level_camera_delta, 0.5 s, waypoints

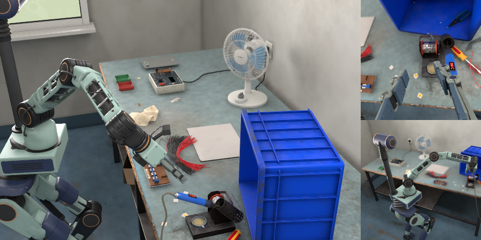R -38 834 1227, 52 79 32, 51 1 -86, 55. Base. Camera 1831, -1 47 88, 100 3 0

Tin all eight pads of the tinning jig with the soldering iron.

R518493445498530500500 B500500500
